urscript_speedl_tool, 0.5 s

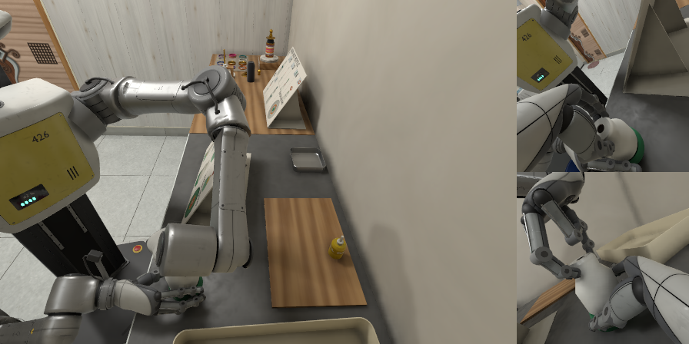R -168 634 304, 65 39 66, 75 -14 -65, 94, tips 13 16 138, 26 123 130, 7 130 132, -15 104 132. L -159 553 297, 1 100 1, 71 0 -71, 39, tips 14 -23 134, 26 -78 135, 7 -80 135, -11 -46 60. Camera 668, 3 67 75, 100 -4 0

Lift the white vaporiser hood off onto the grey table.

speedl(in_tool([0.000, 0.000, 0.001, 0.00, 0.00, 0.00]), a=5) # right
rq_move(61) # right
set_thumb([0.000, 0.000, 0.000]) # right
set_index([0.000, 0.000, 0.000]) # right
set_middle([0.000, 0.000, 0.000]) # right
set_ring([0.000, 0.000, 0.000]) # right
speedl(in_tool([0.000, -0.004, -0.002, 0.00, 0.00, -1.87]), a=5) # left
rq_move(195) # left
set_thumb([0.000, 0.000, 0.000]) # left
set_index([0.000, 0.000, 0.000]) # left
set_middle([0.000, 0.000, 0.000]) # left
set_ring([0.000, 0.000, 0.000]) # left
